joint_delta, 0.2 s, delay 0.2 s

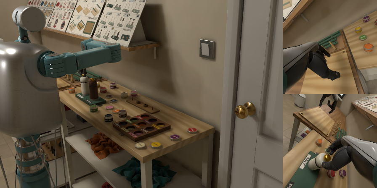R joints 101 17 -90 97 83 -54 15, 478 68 160, 0 0 -100, 38 92 0, 36, tips 15 21 124, 23 72 125, 6 72 126. L joints 6 65 25 128 65 -87 33, 428 400 174, 1 -10 -100, -99 -10 0, 43, tips 15 -7 125, 15 -86 125, 6 -44 74. Torso joints 265. Base. Camera -679 -1354 656, 73 60 -34, 63 -78 -4

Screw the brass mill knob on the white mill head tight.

R497502501500503501490499t500500500i500500501m500500500 L500500499500500500500501t500500500i500500500m500500500 B500500500
